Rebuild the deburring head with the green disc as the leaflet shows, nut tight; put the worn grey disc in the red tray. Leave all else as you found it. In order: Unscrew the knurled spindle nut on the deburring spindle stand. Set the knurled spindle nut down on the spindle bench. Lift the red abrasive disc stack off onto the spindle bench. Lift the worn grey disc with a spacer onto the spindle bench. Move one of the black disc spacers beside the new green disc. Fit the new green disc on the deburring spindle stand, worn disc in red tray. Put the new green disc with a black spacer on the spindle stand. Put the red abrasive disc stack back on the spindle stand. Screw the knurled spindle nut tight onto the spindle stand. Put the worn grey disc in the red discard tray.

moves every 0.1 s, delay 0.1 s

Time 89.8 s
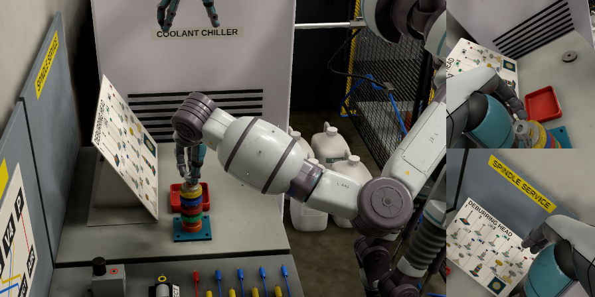C530 R476645668500600500403500475119t521486652i530630654m506630655e568553763 L479712582500600500532500405023t522466653i530422654m505423655e583694519

L504501491t501500500i500501500m500501500
L505502487500499499500t500501500i500500499m500501500
L508502485500498498500t500503500i500501499m500502499
L517503489500494499500t500503500i500503499m500503498
L526503494499489499500i500505499
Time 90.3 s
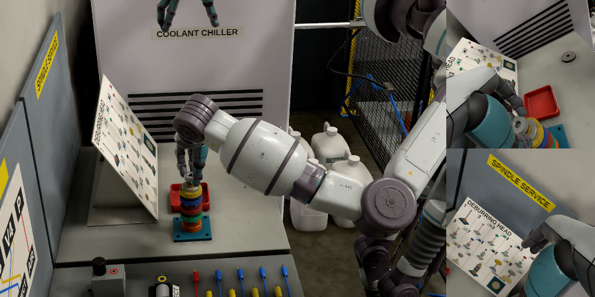C530 R475645669500600500403500475119t521486652i530630654m506630655e568553763 L482711579500600501536501407034t521467653i531416655m503409658e587694516

L529504494499487499500t500505500i499501499m502509496
L524503491499486499500t500507500i499493500m503511495
L514503484499485499500t500509500i499489501m502509495
L504502482500485499500t500510500i500488501m501502496
L495502482500486499500t500508500i500490500m500494498
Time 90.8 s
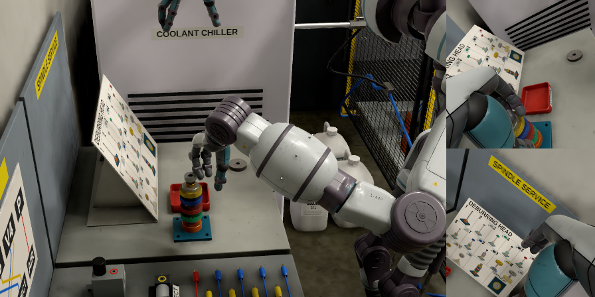C530 R476644668500600500403500475119t521486652i530630654m506630655e568554763 L493712576500600500554500416044t521475653i530410655m507412653e598697510

L488503483499486499500i500495500m499492500
L482503486499485499500i500498500m499490502
L481503490499485500500m498491502
L481503496499486500500m499493502
L483503503499486500500i499491501m499499502
